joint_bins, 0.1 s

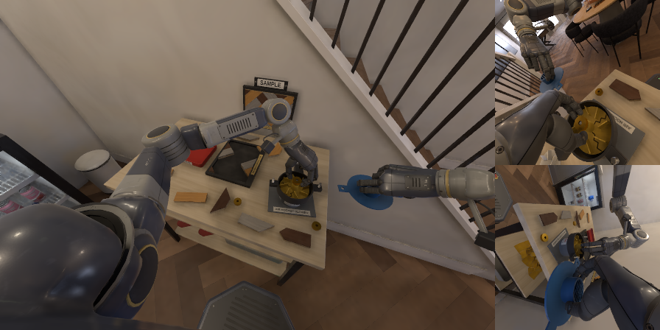R joints 70 76 -73 97 110 -70 -92, 497 -223 158, 56 13 -82, -22 98 0, 45, tips 15 15 124, 23 75 125, 6 75 126, -10 43 56, -22 42 51. L joints 22 82 -77 76 107 -75 -49, 485 -11 121, 0 0 -100, 16 99 0, 31, tips 14 -24 124, 24 -70 126, 7 -70 125, -10 -40 66, -21 -39 59. Torso joints 496. Base. Head 20 47. Camera 109 27 556, 64 23 -73, 34 -94 0

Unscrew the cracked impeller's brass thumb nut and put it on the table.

128 128 128 128 128 128 128 80 128 128 128 128 128 128 128 128 128 128 128 128 128 128 128 113 133 125 104 139 105 85 74 129 126 128 128 130 127 128 130 128 128 128 128 128 128 128 128 128 128 128 128 128
